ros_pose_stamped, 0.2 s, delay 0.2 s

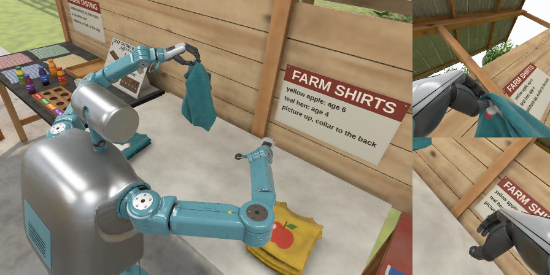R 695 -287 152, 45 13 -88, 85 24 47, 36, tips 15 22 124, 21 72 125, 4 73 125. L 660 94 452, 67 -46 -58, -47 33 -82, 0, tips 17 -42 122, 21 -58 125, 4 -56 124. Base. Camera -168 -683 906, 61 52 -60, 67 -74 4
right_pose: {position: {x: 0.6946, y: -0.2865, z: 0.1518}, orientation: {x: 0.587, y: 0.773, z: 0.193, w: 0.147}}
right_gripper: {position: 0.0358}
right_thumb: {thumb_x: 0.0150, thumb_y: 0.0216, thumb_z: 0.1244}
right_index: {index_x: 0.0212, index_y: 0.0720, index_z: 0.1253}
right_middle: {middle_x: 0.0042, middle_y: 0.0728, middle_z: 0.1250}
left_pose: {position: {x: 0.6604, y: 0.0939, z: 0.4517}, orientation: {x: -0.413, y: 0.786, z: -0.408, w: 0.215}}
left_gripper: {position: 0.0000}
left_thumb: {thumb_x: 0.0169, thumb_y: -0.0421, thumb_z: 0.1221}
left_index: {index_x: 0.0214, index_y: -0.0580, index_z: 0.1249}
left_middle: {middle_x: 0.0038, middle_y: -0.0563, middle_z: 0.1242}
base: {forward: 0.0000, left: 0.0000, turn_left: 0.000}

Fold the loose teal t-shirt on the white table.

right_pose: {position: {x: 0.6944, y: -0.2863, z: 0.1517}, orientation: {x: 0.587, y: 0.773, z: 0.193, w: 0.147}}
right_thumb: {thumb_x: 0.0150, thumb_y: 0.0213, thumb_z: 0.1244}
right_index: {index_x: 0.0212, index_y: 0.0714, index_z: 0.1250}
right_middle: {middle_x: 0.0042, middle_y: 0.0735, middle_z: 0.1251}
left_pose: {position: {x: 0.6603, y: 0.0939, z: 0.4519}, orientation: {x: -0.413, y: 0.786, z: -0.408, w: 0.215}}
left_thumb: {thumb_x: 0.0170, thumb_y: -0.0551, thumb_z: 0.1169}
left_index: {index_x: 0.0204, index_y: -0.0450, index_z: 0.1198}
left_middle: {middle_x: 0.0041, middle_y: -0.0515, middle_z: 0.1220}
base: {forward: 0.0000, left: 0.0001, turn_left: 0.000}
